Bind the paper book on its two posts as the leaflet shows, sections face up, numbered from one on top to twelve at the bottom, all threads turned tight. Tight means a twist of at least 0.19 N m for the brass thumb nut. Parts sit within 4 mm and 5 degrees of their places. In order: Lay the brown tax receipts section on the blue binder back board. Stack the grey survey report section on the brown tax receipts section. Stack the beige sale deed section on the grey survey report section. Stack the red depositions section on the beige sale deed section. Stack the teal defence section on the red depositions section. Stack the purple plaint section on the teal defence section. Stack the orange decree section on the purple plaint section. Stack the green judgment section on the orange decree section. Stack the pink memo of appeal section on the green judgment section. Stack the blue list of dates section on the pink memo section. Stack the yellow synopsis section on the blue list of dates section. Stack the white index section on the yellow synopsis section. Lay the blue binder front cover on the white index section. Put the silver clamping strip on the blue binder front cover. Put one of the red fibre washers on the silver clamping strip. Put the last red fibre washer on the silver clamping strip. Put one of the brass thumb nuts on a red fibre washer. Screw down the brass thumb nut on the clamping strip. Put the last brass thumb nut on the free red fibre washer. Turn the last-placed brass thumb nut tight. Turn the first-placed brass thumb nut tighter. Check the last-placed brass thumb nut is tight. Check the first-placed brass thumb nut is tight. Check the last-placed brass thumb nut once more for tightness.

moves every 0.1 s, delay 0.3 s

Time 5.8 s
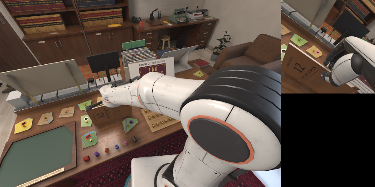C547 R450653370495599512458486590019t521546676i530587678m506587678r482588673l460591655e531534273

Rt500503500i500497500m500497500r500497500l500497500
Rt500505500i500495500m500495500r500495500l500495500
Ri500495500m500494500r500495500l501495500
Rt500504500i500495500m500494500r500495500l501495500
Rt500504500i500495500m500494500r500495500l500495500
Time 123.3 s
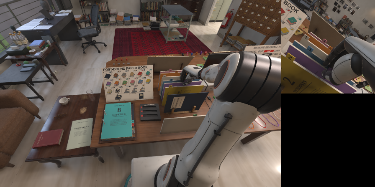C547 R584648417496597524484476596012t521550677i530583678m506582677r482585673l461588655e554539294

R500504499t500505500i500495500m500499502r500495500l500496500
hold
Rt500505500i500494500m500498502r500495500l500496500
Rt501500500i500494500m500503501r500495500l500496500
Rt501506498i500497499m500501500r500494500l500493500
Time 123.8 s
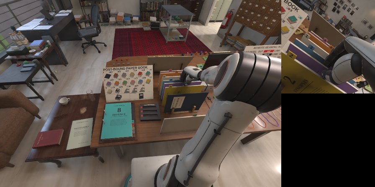C547 R584649417496597525484475596006t521552677i530581678m506579677r482582673l461585655e555539295

Rt502517494i499492496m500498499
Rt503528489i499487494m500495498r501496498
Rt503529488i499485493r501495498
Ri499485494m500494498
Rr501496498
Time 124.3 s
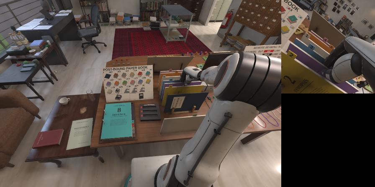C547 R584650417496597524484475596001t521555676i530578678m506577677r482576673l461577655e555539295

Rr501495498
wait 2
R499494500
R499484500
R499468500
R498455499
R491443498
R484438496
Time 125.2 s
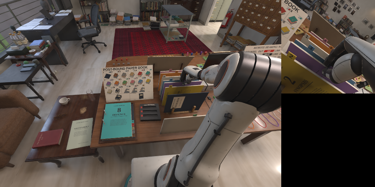C547 R583647417496597524484476596000t522556676i530578678m506577677r483576673l461577655e554539294

R478437495
R475439495
R473439495499500500500
R472440495498501500500t501527489i499484493m500495497
R472449494494504500500
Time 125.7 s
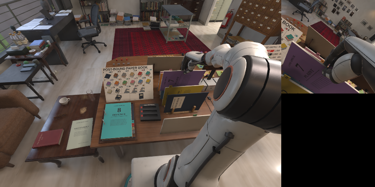C547 R578619417496597524484476596000t522556676i530578678m506576677r483574672l461577655e546534282

R474458494490507500500
R474465493487510500500
R470472489483513500500
R467481485481514500500
R465492480480516502500
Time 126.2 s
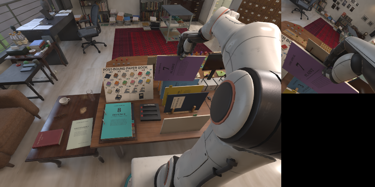C547 R563590414498599516491484598000t522556676i531578678m505576676r483574672l461577655e541532273

R465502476479517503500
R467511475478516505500
R468517475478516507500
R470521475479515508500
R470522474479515510500
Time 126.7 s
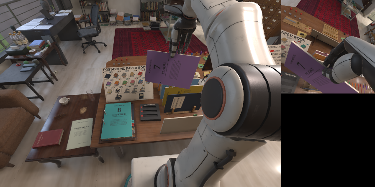C547 R546583403495599484520517597000t522556676i531578678m505576676r483574672l461577655e539533279

R470524474480516511500
R472526474480516512500
R473528475481516514500
R474531477482516515500
R475534479484516516500
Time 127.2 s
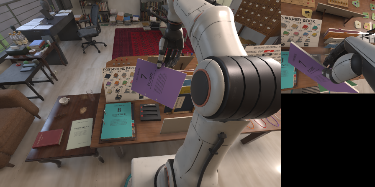C547 R528593388470584456541554574000t522555676i531577677m505576676r483573672l461577655e538535287

R476536480486516516500
R477538482487516517500t501528489i498486495m501495498r500499499
R479541484488517518500
R480544486489518519500
R481544489490517520500
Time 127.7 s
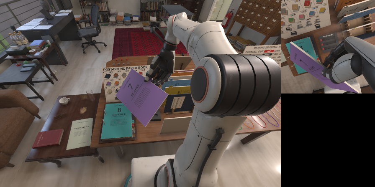C547 R511610376435556449540583540000t522555676i531577677m505576676r483573672l461577655e539535289

R483547491492518520500
R484548493494518520500
R484549494495518520500
R484551495496518519500t501529488r500500501
R483556496497516516500
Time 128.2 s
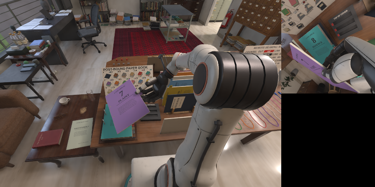C547 R498632370408518466514598513001t522554676i530577678m506576676r483573671l461577655e542537294

R481559497499512512500
R483551498500507506500r500497499
R487536498
R492522498
R496511499
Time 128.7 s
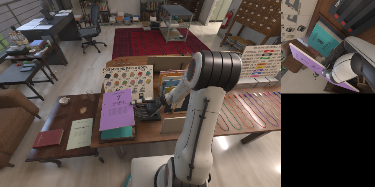C547 R487659370402484492483598507001t521554676i530577678m506576676r483574673l461577655e547548316

R499504499499501499500
hold
hold
R500499499
R501501497500501502500
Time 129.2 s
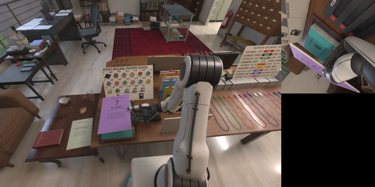C547 R483671370402483494483598507001t521555676i530577678m506576676r482573672l461577655e546555324

R503503496
R503504497500501502500
R501504498
R500505499
R500505499
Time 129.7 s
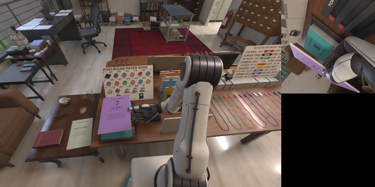C547 R484672369402483495482598507000t521555676i530577678m506576676r482573672l461577655e547555324

R499504499
R498502499
R500501498
R501501497
R502500499
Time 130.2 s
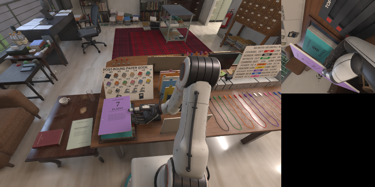C547 R484675369402482496482598507000t522555676i530577678m506576676r482573672l461577655e547558327

R502500500
R501500501t500528489i499485494m500495498
R499500501
hold
R500500498
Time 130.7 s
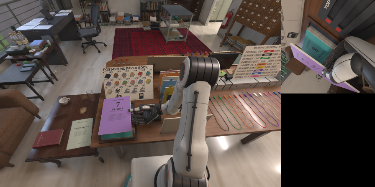C547 R484676369402482496482598507001t522555676i530578678m506576676r482574672l461577655e548558327

hold
R500499498
hold
hold
R499500499500500493500t500521492i499489496m500496499
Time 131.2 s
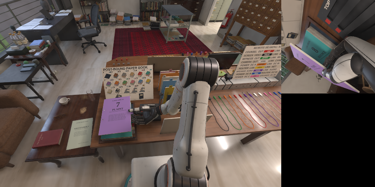C547 R484676369402482496482598507001t521555676i530578678m506576676r482574673l461577655e548559328

R498501498501500486500t500507498i500496499m500499500r500499500
R497501498501499484500t500499500i500501500m500501500r500501500
R496502498501500484500
R495502498501500483500t499499500m500501500r500502500l500502500
R495502498501500482500r500501500l500501500
R497501499502500483500t500497500i500502500m500503500r500503500l500504500
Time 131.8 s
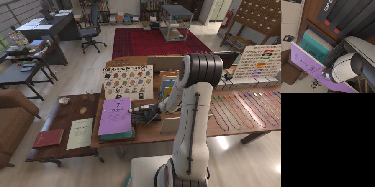C547 R484678369400498496498600508002t522554677i530579678m506577677r482573673l461577655e544552321

R497502498502500483500r500505500l500505500
R496503499501500483500t500493500i500507499m500509500r500514501l500509500
R495503499501500483500t500498500i500504499m500506500r501508499
R496503499501500483500t500496500i500506499m500508501r500506499l500507500
R496503499501500483500i499504500m500503501r500502500l500505500
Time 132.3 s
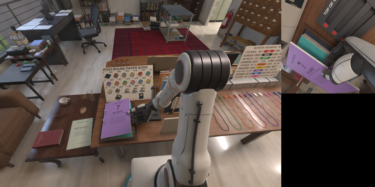C547 R482681369405530496529595511009t521551677i530582678m506581677r482578673l461581655e536543308

R496502499502500483500m500501501
R495500499502500483500m500499500
R495498499501500483500t500499500i500499500
R497498500501500484500i500498500
R508498501501500490500
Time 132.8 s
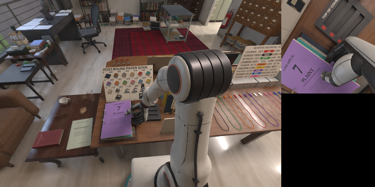C547 R481685368418558497557581513023t521546677i529591678m506590678r482589673l461591655e530539299

R520498502501500496500i500497500
R527498502i501497500
R526495502500499499500i501500500r500498500l500499500
R519480506501493496500t500504499i500499499m500499499r500495500l500496500
R513463510501487492500t500501500i500498500m500498500r500499500l500499500
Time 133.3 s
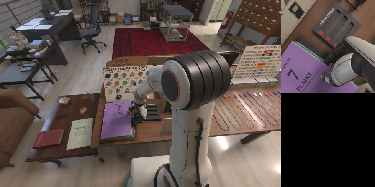C547 R485685369433574499573566514023t521545677i529590678m506589678r482589673l461591655e527538296

R513450515502482488500t500503499i500498500m500499500
R517444519503479486500t500499500i500500501r500501500
R521446523504478486500t500501500i499500500
R526450527506477487500t500504499i500498499m500499499l500499500
R531457531507477488500t500499500i500498499m501500500
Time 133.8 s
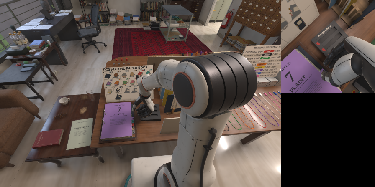C547 R495671373442581489576558529019t521547676i530587678m506588678r482587673l461590655e531535288

R535463534508478488500t500502499i500497499m500499500r500499500
R538470535509478489500t500498501i500500501
R541475537510478490500t500501500i500501500m500501500r500499500l500499500
R544479538512478490500t501508498i500497499m500499499
R545481538513478491500t500498500i500501500m500501500r500499500l500499500
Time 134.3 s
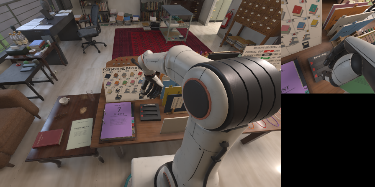C547 R512646388471594481568535565016t521548676i530585677m506587677r482587673l461589655e534534283

R545482537513478492500t500502500i500498500m500499500
R544483536514479493500t499496502i500501501m500500501
R539486531513482495500t500499500m500501500
R533488526512485497500t501509497i500495498m500497499
R530489523511487498500t501500500i501500500m500500501
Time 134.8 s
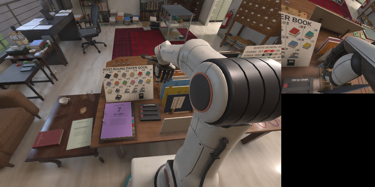C547 R537635410493599492537510592014t521550675i530585677m506587677r482585673l461588655e537534284

R527492520509488499500t500506499i500497499m500498500
R524495519509489499500t501511497i499495499m500498499
R523496518509490499500t501514496i499493498m500496498
R523496517508491499500t499491503i500504502m500500501
R527498521508491500500m500501502
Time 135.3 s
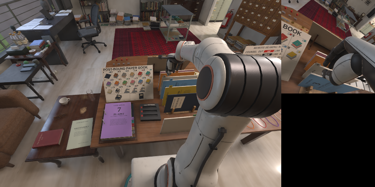C547 R555630425499600509508491599010t522553675i530582677m506586678r482585673l461588655e542535289

R533504527508490501500m500501501
R537509531507491501500
R533513529
R526515523502499500500
R516512514502500500500
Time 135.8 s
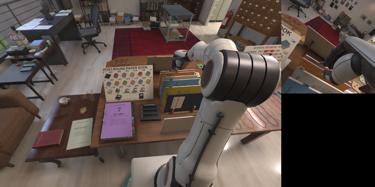C547 R569629437497598522489478597013t521550677i529584678m506584678r482585673l461588655e549540299

R508507507
hold
R500500500
hold
hold
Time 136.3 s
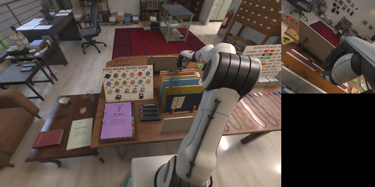C547 R581636448495597525485475596013t521549677i530584678m506584678r482585673l461588655e557547311

R497509499
R496519500
R497522500
R499517499
R500513498500500500500
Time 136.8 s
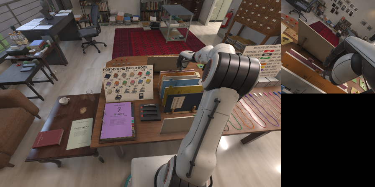C547 R581638448496597526485474595013t521549677i530584678m506584678r482585673l461588655e557548311

R500512498
R500510499
R500509499
R500506498m500501501
hold
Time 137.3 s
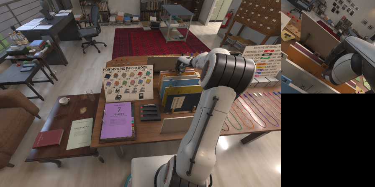C547 R580648448496597525485474595013t521549677i530584678m506584678r482585673l461588655e558550314

R499503499m500504503
Rt500504500i500496500m500501502r500497500l500498500
Rt500506500i500494500m500498502r500494500l500496500
Rt500506500i500494500m500497501
Rt500505500i500493500m500496501r500494500l500496500
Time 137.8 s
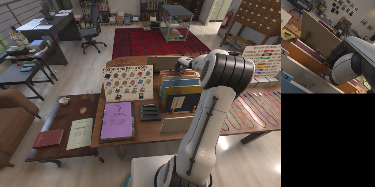C547 R581649448496596526485474595012t521549677i530584678m506581677r482585673l461588655e558550315

R499502499t501506498i500496499m500500499r500493500l500493500
Rt502517494i500491496m500498498l500493500
Rt503527489i499486494m500495497r500496498
Rt503529488i499484493m500494497r501494497
Rt503529488i498483493m500493497l500498500
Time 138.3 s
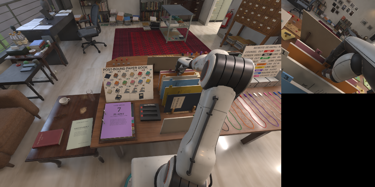C547 R581650448496596526485474595002t521554677i530578679m506577678r482577673l461581655e558550315

hold
hold
R499493499
R499484499
R499468499500500500500
R499454498
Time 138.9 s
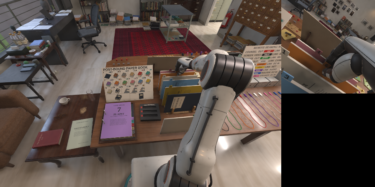C547 R580650448496597526485474595000t521556676i529578678m506577677r482576673l461575655e558550315

R494443498
R488436497
R483434496
R480435496
R478437496499500500500
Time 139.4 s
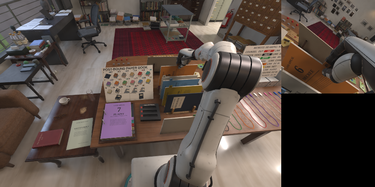C547 R579629448496597525484474595000t521556676i529578678m505577677r482575673l461575655e556546309

R478439495497501500500
R476447493493505500500
R475455492489509499500
R472467488485511499500
R467481481481514500500
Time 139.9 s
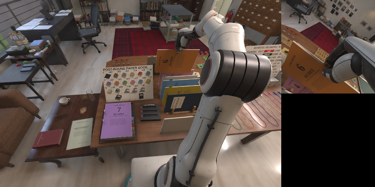C547 R568595446496597523487477596000t522556676i529578678m506576677r482573672l461575655e550541301

R464496475479517501500
R466510473479517502500t502528488m501495498r500498499
R469521473478516504500
R471527473477516506500
R472530473478516507500
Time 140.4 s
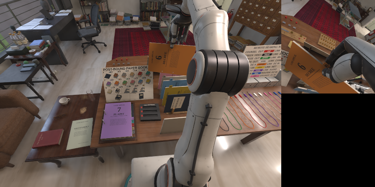C547 R551585435497600493513508599000t522556676i529578678m506576676r482573672l461575655e543542305

R472531472479516508500
R473530471479516510500
R474530472480515512500
R474532471480516513500
R475532470482516514500
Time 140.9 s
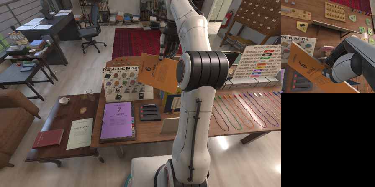C547 R535599419477589461539545580000t521556676i529578678m506576676r482573672l461575655e539546312

R475531469483516515500
R475531468484516517500
R475532468486516518500
R475532468487516518500
R474532467488517518500
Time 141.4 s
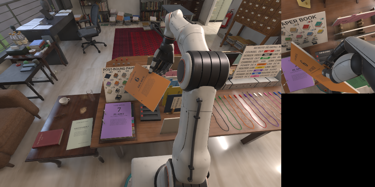C547 R519615403442563449543577547000t521555676i529578678m506576676r482573672l461575655e540546313

R475532467490517519500
R475533467491517520500t502530488i500483493m500496499r500499500
R475535467492517520500
R475537468494517521500
R476540470496518521500
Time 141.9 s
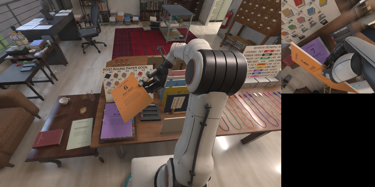C547 R503631386411527463522596518000t521555676i529577678m506576676r482573672l461575655e542542306

R476546472497517519500
R477554476498513514500
R482554482499509509500
R489547490499505504500
R495533496
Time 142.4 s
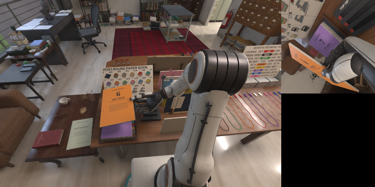C547 R488652373401489490488599508001t521554677i530576678m506576677r482573673l461575655e545543307

R498520498
R500510499
R500503499
hold
hold
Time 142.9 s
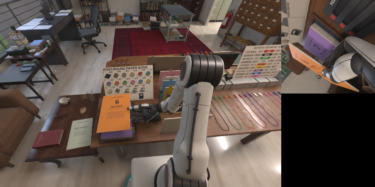C547 R483670369402483495483598508000t521554677i530576678m506576677r482574673l461575655e546554323

Ri498485494r501497499
R501500499499499501500
R503502498498498501500
R504502498498498500500
R502500498
